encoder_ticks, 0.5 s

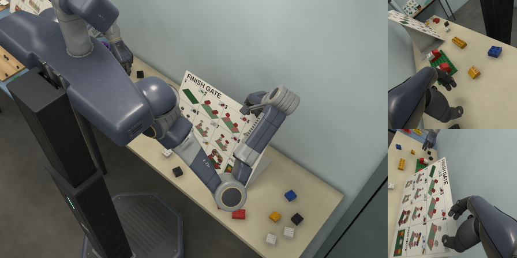R joints 77 53 -54 101 85 -102 -47, 404 -320 310, 0 0 -100, 50 87 0, 42, tips 15 18 124, 24 75 125, 6 75 125, -10 40 66, -22 39 59. L joints 67 45 -63 56 69 -103 -114, 383 386 71, -10 3 -99, 13 99 1, 44, tips 15 -17 125, 24 -76 126, 6 -76 125, -10 -41 65, -22 -39 59. Torso joints 684. Base. Camera -324 -727 1328, 44 41 -80, 68 -74 -1
2920,2655,1429,3193,3015,887,1516,42,15,18,124,24,75,125,6,75,125,-10,40,66,-22,39,59,2809,2555,1335,2680,2836,878,755,44,15,-17,125,24,-76,126,6,-76,125,-10,-41,65,-22,-39,59,684,0,0,2048

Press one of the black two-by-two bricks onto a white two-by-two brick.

2922,2654,1429,3195,3015,887,1516,43,15,18,124,24,75,125,6,75,125,-10,40,66,-21,39,59,2756,2614,1407,2499,2898,987,563,43,15,-16,125,24,-76,126,6,-76,125,-10,-41,66,-21,-39,59,685,0,0,2048
